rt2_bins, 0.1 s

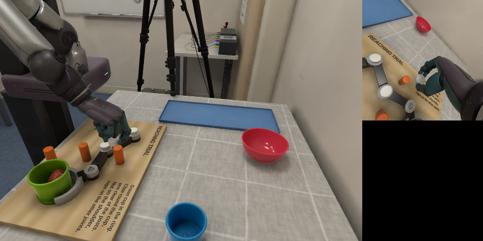R 310 -205 134, 0 0 -100, 99 13 0, 25, tips 15 25 124, 23 65 125, 6 65 125, -10 43 56, -22 42 51. Base. Camera 578 -665 498, -14 84 -52, 98 17 1

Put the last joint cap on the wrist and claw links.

0 118 120 125 128 128 128 229 128 128 128 128 128 128 128 128 128 128 128 128 128 128 128 128 128 128
